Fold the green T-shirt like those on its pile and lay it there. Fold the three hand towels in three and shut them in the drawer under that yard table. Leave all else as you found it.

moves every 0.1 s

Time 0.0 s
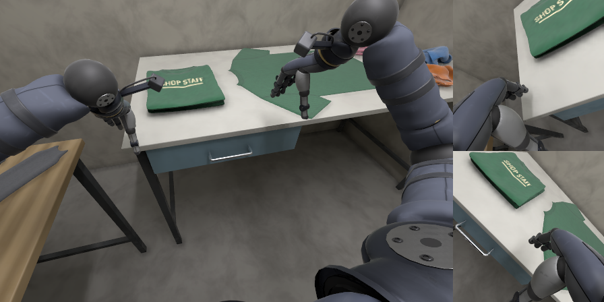C544 R540565363500600500455500589096t515488623i521606624m504606625r487607622l472604602e607570317 L438585351500600500545500411096t515512623i521394624m504394625r487393622l472396602e393550271 E474544

hold
E490498
E465492
E431484
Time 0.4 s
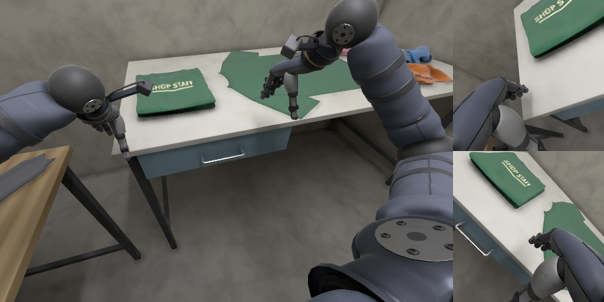C543 R529566365500600500448500585096t515488623i521606624m504606625r487607622l472604602e599570325 L428585346500600500552500415096t515512623i521394624m504394625r487393622l472396602e391551262 E469543

E402477
E387473
E391474
E413479
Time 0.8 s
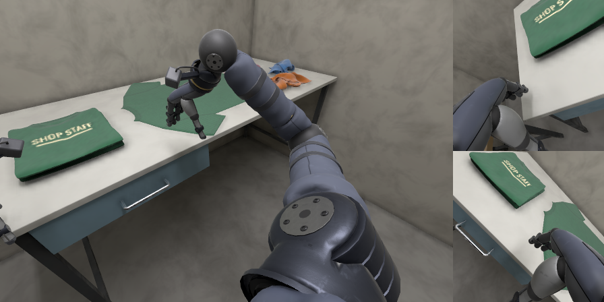C537 R466568362500600500415500553096t515488623i521606624m504606625r487607622l472604602e546573358 L384587299500600500585500447096t515512623i521394624m504394625r487393622l472396602e388553208 E442537

E447487
hold
hold
hold
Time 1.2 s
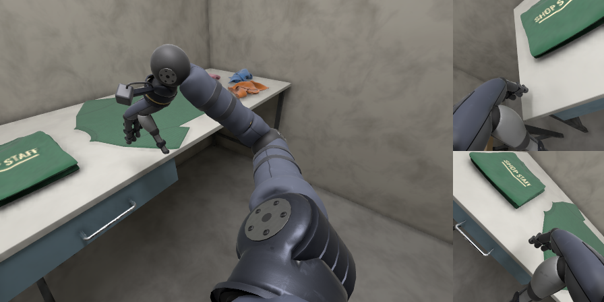C535 R448569356500600500409500541096t515488623i521606624m504606625r487607622l472604602e529573363 L376588283500600500591500459096t515512623i521394624m504394625r487393622l472396602e392554193 E435535

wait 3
E502500
E514501
E536502
E563503
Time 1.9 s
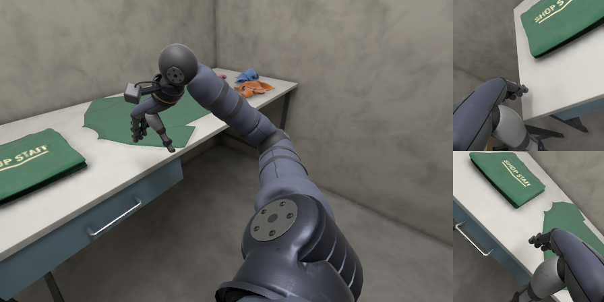C535 R456569359500600500411500546096t515488623i521606624m504606625r487607622l472604602e536573361 L379588290500600500589500454096t515512623i521394624m504394625r487393622l472396602e390554199 E438535

E591504
E617505
E638506
E654507
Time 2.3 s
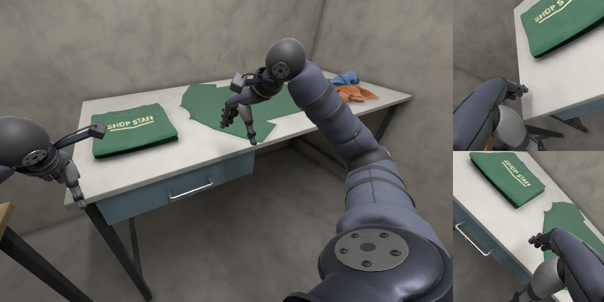C536 R519568366500600500441500581096t515488623i521606624m504606625r487607622l472604602e591573332 L419587338500600500558500419096t515512623i521394624m504394625r487393622l472396602e388553252 E465536

E664508
E668508
E664508
E655507
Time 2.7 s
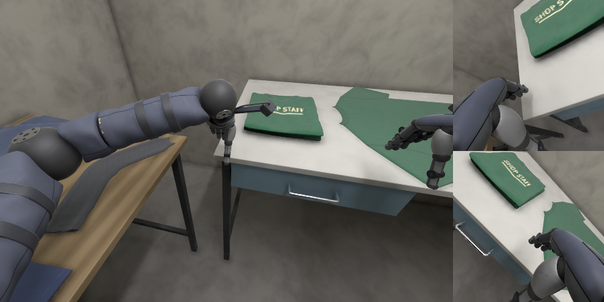C538 R605567320500600500510500599096t515488623i521606624m504606625r487607622l472604602e637572246 L513587365500600500490500401096t515512623i521394624m504394625r487393622l472396602e432553322 E506538

E639506
E618505
E592504
E562503
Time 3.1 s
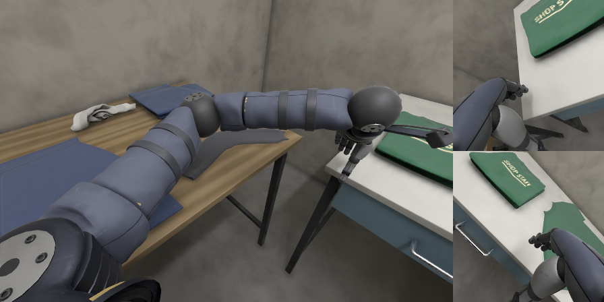C539 R638567251500600500561500579096t515488623i521606624m504606625r487607622l472604602e625571172 L583586339500600500439500421096t515512623i521394624m504394625r487393622l472396602e491552344 E538540

hold
hold
hold
hold
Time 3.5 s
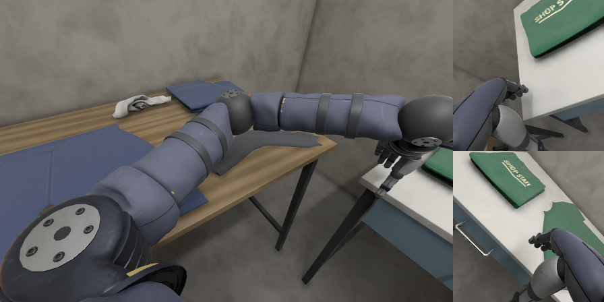C540 R639567236500600500570500572096t515488623i521606624m504606625r487607622l472604602e618571158 L595586329500600500430500429096t515512623i521394624m504394625r487393622l472396602e505552345 E545540

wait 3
R500499500 L500499500
R500497500e500497500 L500497500e500497500
R500493500e500493500 L500493500e500493500
R500489500e500489499 L500489500e500489500
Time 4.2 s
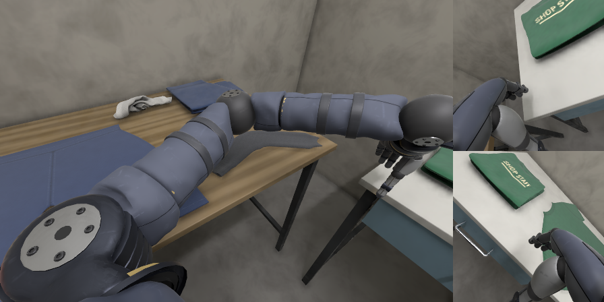C540 R639566236500600500570500572096t515488623i521606624m504606625r487607622l472604602e618571158 L595586329500600500430500429096t515512623i521394624m504394625r487393622l472396602e505552345 E545540

R499485500e500485500 L500485500e500485500
R500481500e500482500 L500482500e500482500
R500478500e500480501 L500478500e500479500
R500476500e501478502 L499475500e500477500
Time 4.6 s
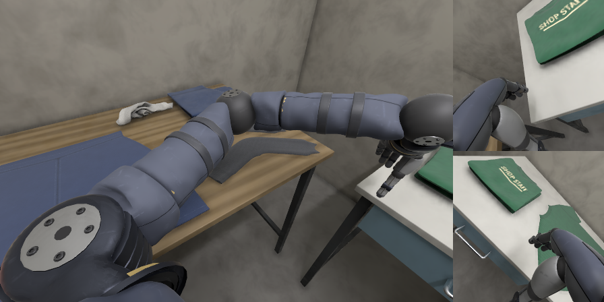C540 R639566236500600500570500572096t515488623i521606624m504606625r487607622l472604602e618571159 L595585329500600500430500429096t515512623i521394624m504394625r487393622l472396602e505552345 E545540

R500475500e501477502 L500475500e500477500
R499477500e501478501 L500477500e500478500
R500481500e500481500 L500481500e500480500
R500481500e500482500 L500482500e500481500
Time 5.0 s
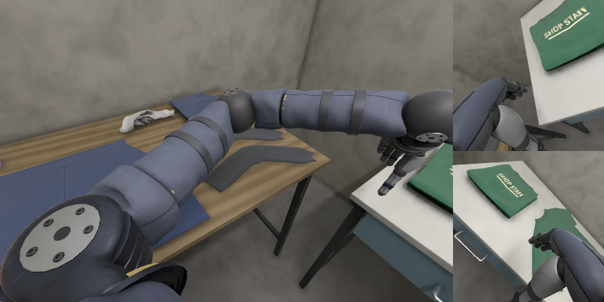C540 R639565236500600500570500572096t515488623i521606624m504606625r487607622l472604602e618571159 L595584329500600500430500429096t515512623i521394624m504394625r487393622l472396602e505551344 E545540

R500480500e500480500 L500480500e500480500
R500481500e500480500 L499480500e500481500
R500482500e500482500 L499482500e500482500
R500482500e500482500 L500482500e500482500
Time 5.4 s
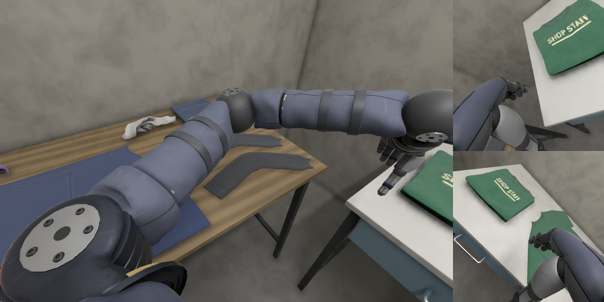C540 R639565236500600500570500572096t515488623i521606624m504606625r487607622l472604602e618571159 L595584329500600500430500429096t515512623i521394624m504394625r487393622l472396602e505551345 E545540

R500481500e500482500 L500482500e500482500
R500481500e500481500 L500481500e500481500
R500481500e500481500 L500481500e500481500
R500481500e500481500 L500481500e500481500
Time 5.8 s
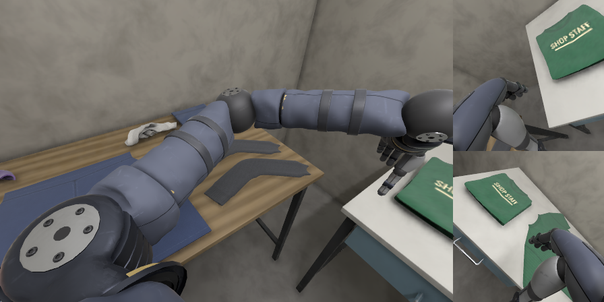C540 R639565236500600500570500572096t515488623i521606624m504606625r487607622l472604602e618571159 L595584329500600500430500429096t515512623i521394624m504394625r487393622l472396602e505551345 E545540

R500482500e500481500 L500482500e500482500
R500483500e499483499 L500484500e500483500
R500481500e500481500 L500482500e500481500
R499481500e500481500 L500480500e500481500
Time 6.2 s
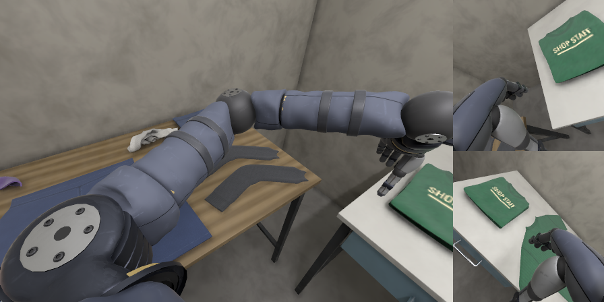C540 R639565236500600500570500572096t515488623i521606624m504606625r487607622l472604602e618571159 L595584329500600500430500429096t515512623i521394624m504394625r487393622l472396602e505551345 E545540

R499482500e500481500 L500481500e500482500
R500482500e500482500 L500482500e500482500
R500483500e500482500 L500483500e500482500
R500483500e500483500 L500483500e500483500
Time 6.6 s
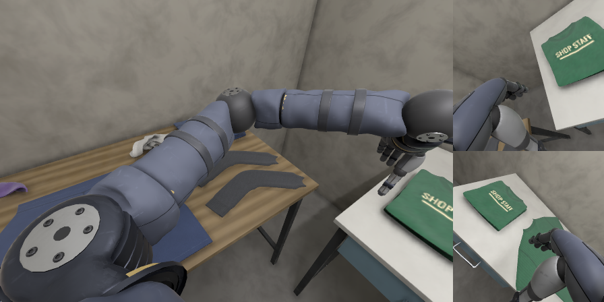C540 R639565236500600500570500572096t515488623i521606624m504606625r487607622l472604602e618570159 L595584329500600500430500429096t515512623i521394624m504394625r487393622l472396602e505551344 E545540

R500483500e500483500 L500483500e500484500
R500483500e500483500 L500484500e500484500
R500483500e500483500 L500484500e500483500
R500483500e500483500 L500483500e500483500
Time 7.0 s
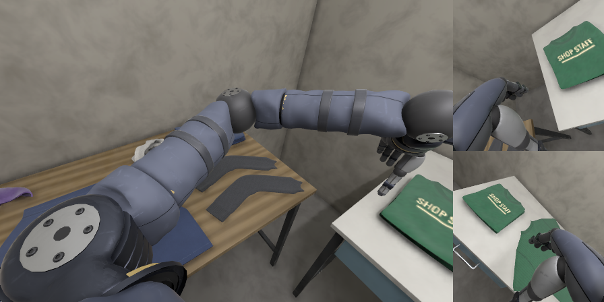C540 R639565236500600500570500572096t515488623i521606624m504606625r487607622l472604602e618570159 L595584329500600500430500429096t515512623i521394624m504394625r487393622l472396602e505551344 E545540

R500483500e500484500 L500483500e500483500
R500483500e500484500 L499483500e500483500
R500484500e499483500 L499484500e500483500
R500483500e499481498 L500482500e500482500
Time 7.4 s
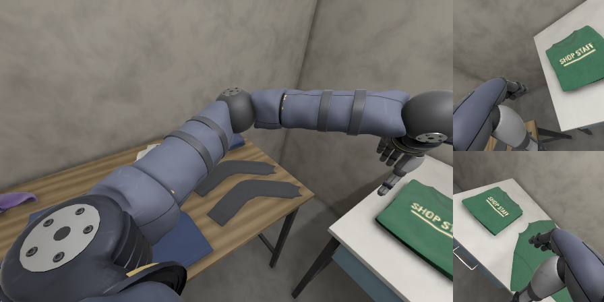C540 R639565235500600500570500572096t515488623i521606624m504606625r487607622l472604602e618571159 L595584329500600500430500429096t515512623i521394624m504394625r487393622l472396602e505551345 E545540

R500483500e499481498 L500483500e500482500
R499486500e498483497 L500486500e500484500
R499490500e498487497 L500490500e500488500
R500494500e499493499 L500494500e499493499
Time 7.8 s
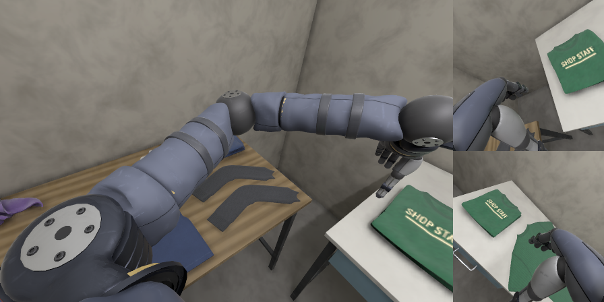C540 R639567236500600500570500572096t515488623i521606624m504606625r487607622l472604602e618572158 L595586329500600500430500429096t515512623i521394624m504394625r487393622l472396602e505552345 E545540

hold
hold
hold
hold
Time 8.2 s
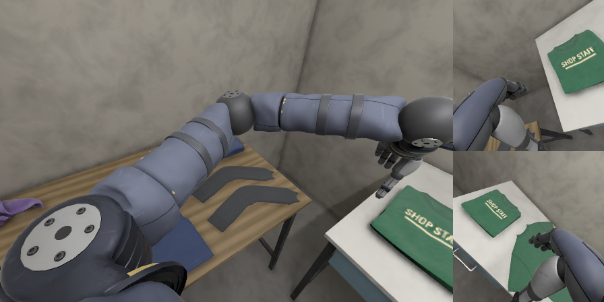C540 R639567236500600500570500572096t515488623i521606624m504606625r487607622l472604602e618572158 L595586329500600500430500429096t515512623i521394624m504394625r487393622l472396602e505552345 E545540

hold
E490501
E467502
E436505
E403507
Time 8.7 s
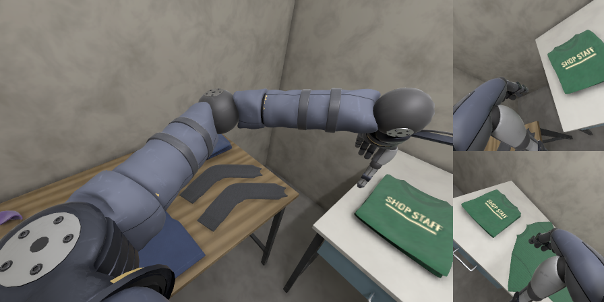C540 R637567252500600500561500579096t515488623i521606624m504606625r487607622l472604602e625571173 L583586339500600500439500421096t515512623i521394624m504394625r487393622l472396602e491552344 E538540

E377509
E359510
E353510
E358510
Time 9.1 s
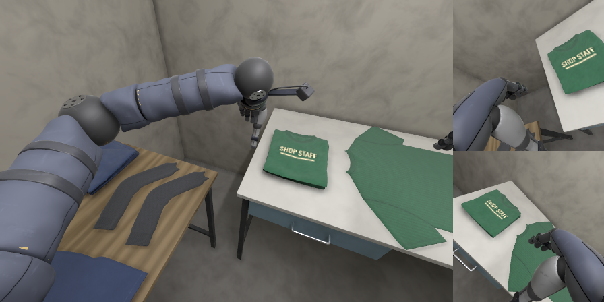C543 R603566323500600500508500600096t515488623i521606624m504606625r487607622l472604602e636571250 L510585367500600500492500400096t515512623i521394624m504394625r487393622l472396602e430551321 E505543

E374509
E401507
E435505
hold
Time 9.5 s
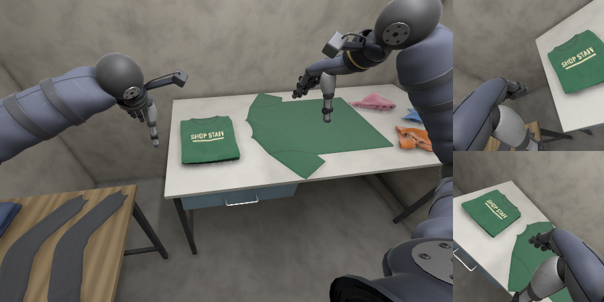C545 R549565360500600500461500592096t515488623i521606624m504606625r487607622l472604602e612570310 L446584356500600500539500408096t515512623i521394624m504394625r487393622l472396602e396550278 E478545

hold
hold
hold
hold
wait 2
